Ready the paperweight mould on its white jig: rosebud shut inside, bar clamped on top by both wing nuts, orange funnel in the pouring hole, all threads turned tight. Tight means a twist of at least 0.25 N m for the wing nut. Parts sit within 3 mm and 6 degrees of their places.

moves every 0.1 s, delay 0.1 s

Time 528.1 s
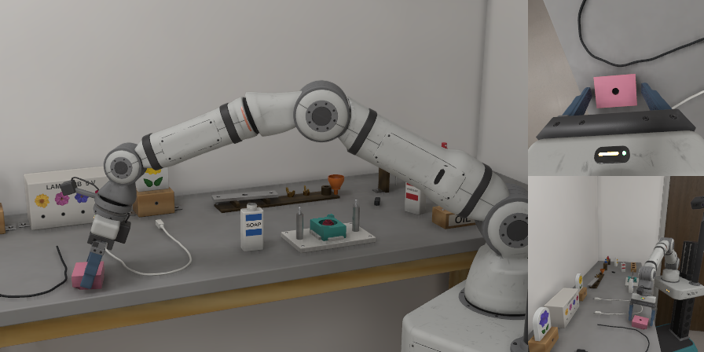C516 R416649607464593497491500600092e526570603

R500500499500500500469
hold
hold
R500499500
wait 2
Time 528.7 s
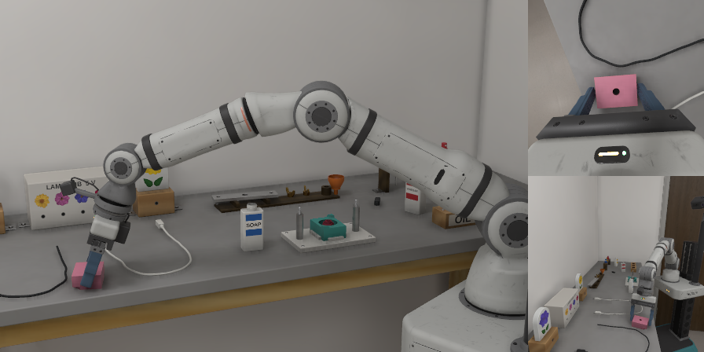C516 R416649607464593497491500600073e526570603

hold
hold
R501496500
R501490500
R506481503
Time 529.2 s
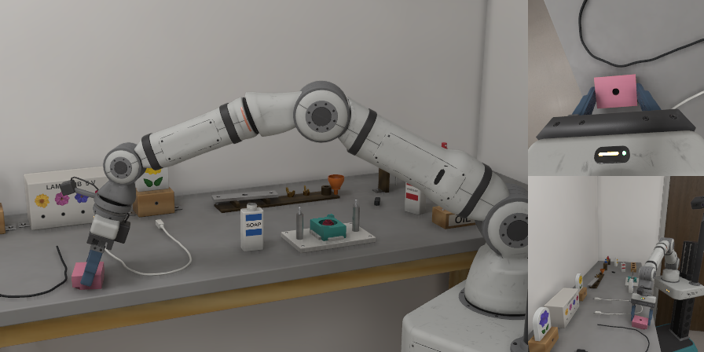C516 R416648607464593497491500600069e526570603

R515472507500499500500
R527465513500498500500
R536464517500497500500
R541466519500497500500
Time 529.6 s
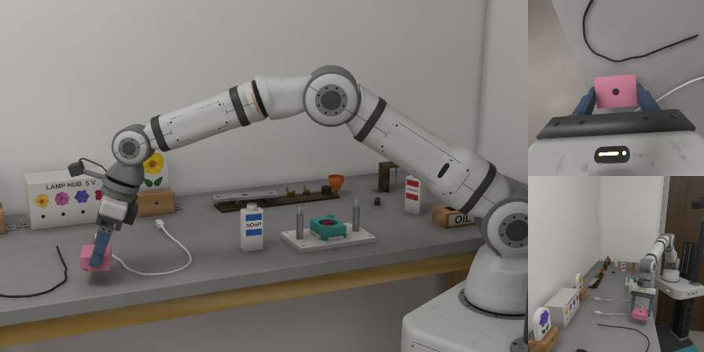C516 R421638610464593496489500599069e532561604

R542468519500497499500
R543469520500497499500
R544472520500497500500
R546476521500497500500
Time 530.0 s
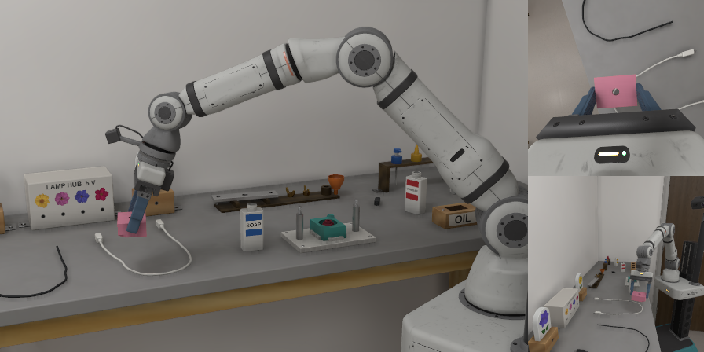C516 R439625618464593495485500599069e547545607

R548479522500497499500
R549483522500497499500
R550488523500497499500
R551492523500497500500
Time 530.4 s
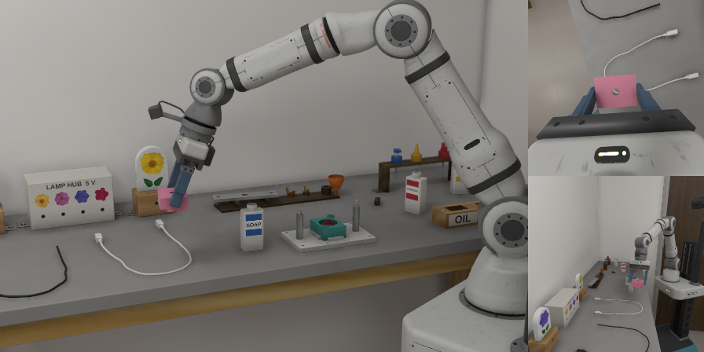C516 R458617627464593493481500598069e564533610

R551495524500497500500
R551498524500497499500
R551501523500497499500
R551504523500497499500
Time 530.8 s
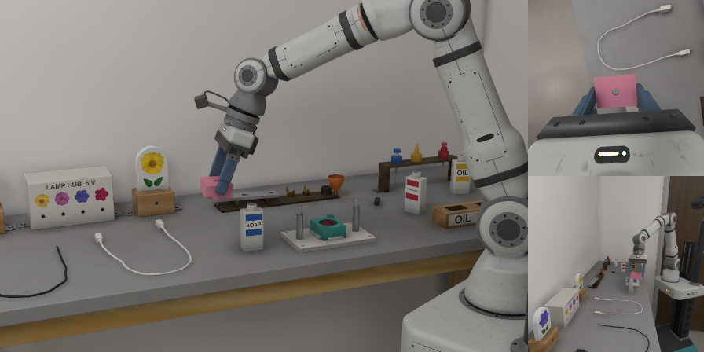C516 R479614636464593491476500597069e580526610

R551505524501497500500
R551507524501497500500
R550510523500497499500
R550513522500497499500
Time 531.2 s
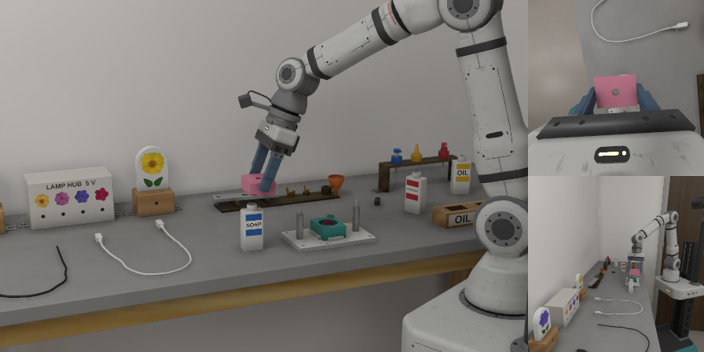C516 R500617646464593490472499596069e592523609

R549516522500497499500
R549518522
R548519522500498499500
R543522520500497500500
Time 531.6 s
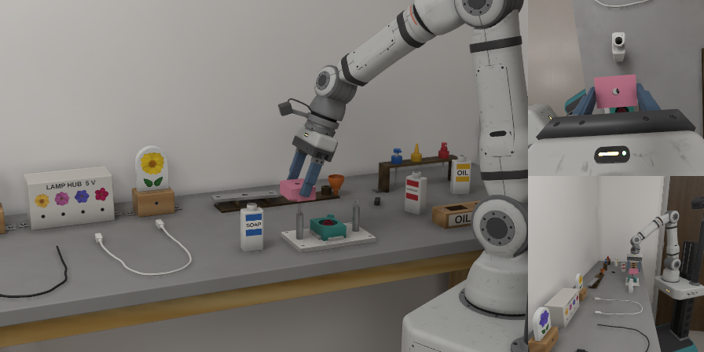C516 R520623655465593489468500595069e600522609

R534527516
R522527510500498499500
R510522504
R503514501
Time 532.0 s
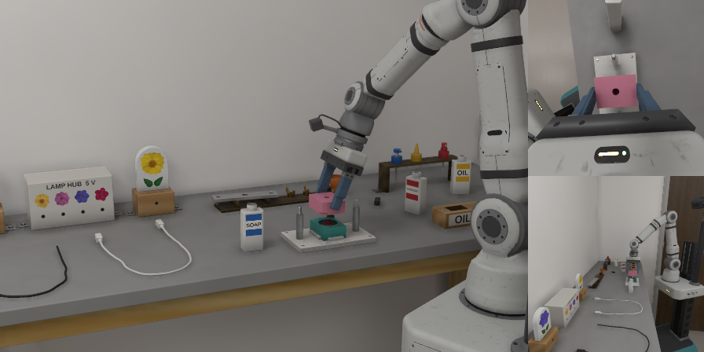C516 R534633662465593487465500594069e600522613

hold
hold
hold
hold
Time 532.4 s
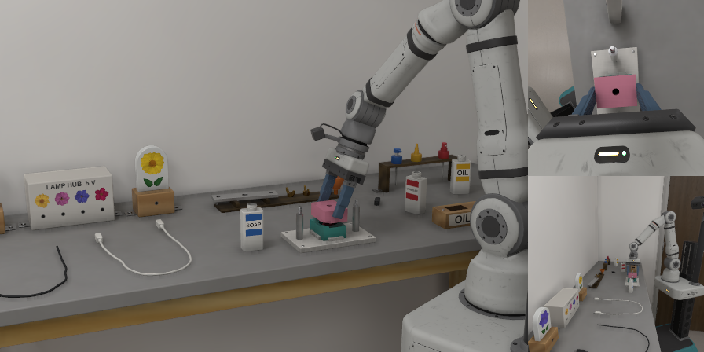C516 R535637662466593487465500594069e599523615

R499500500
R498501500
R498503500
R499505500
R500506500
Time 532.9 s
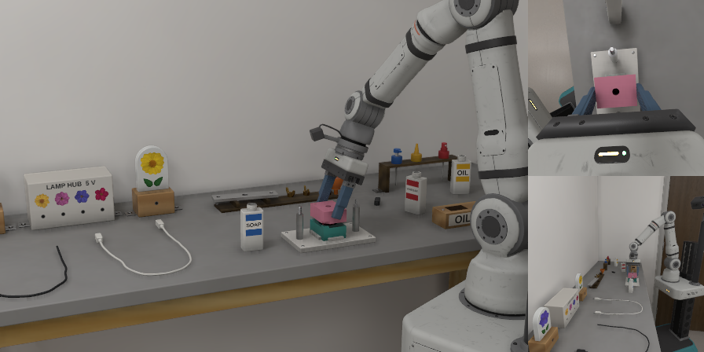C516 R535638662466593487465500594069e598523615

R501505500
hold
R500501500
hold
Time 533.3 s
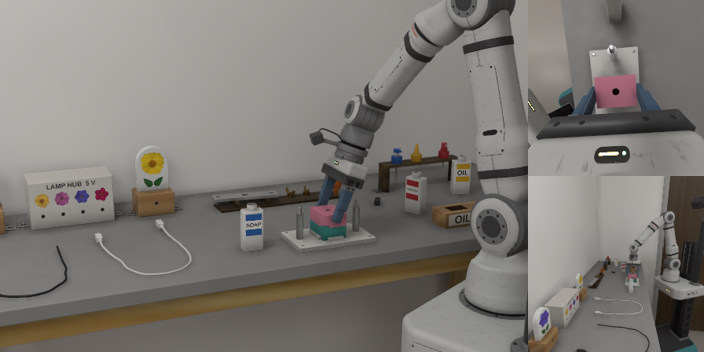C516 R535640662466593487465500594069e597523616

hold
R500500500500500500512
hold
hold
hold
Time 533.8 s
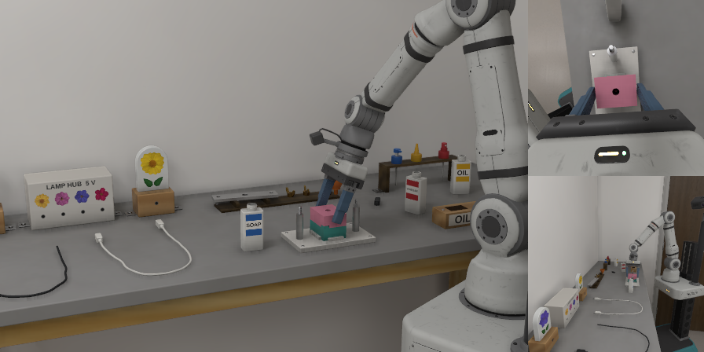C516 R535640662466593488465500594080e597523616

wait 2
R500496500
R500491500
R497482504
R492473512501501498500
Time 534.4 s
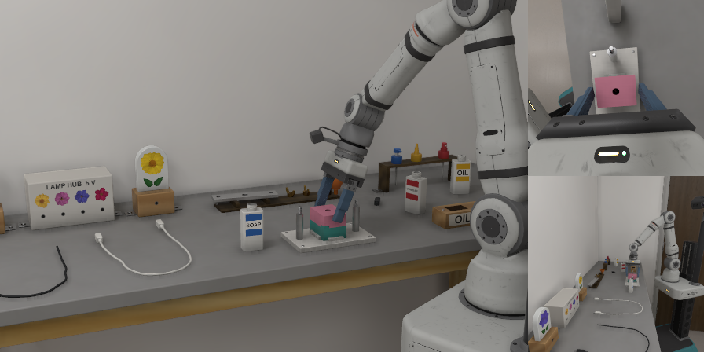C516 R535638662466593488465500594081e598523616

R484471523501502496476
R475476534502502495500
R470484542502503494500
R468489545502503493500
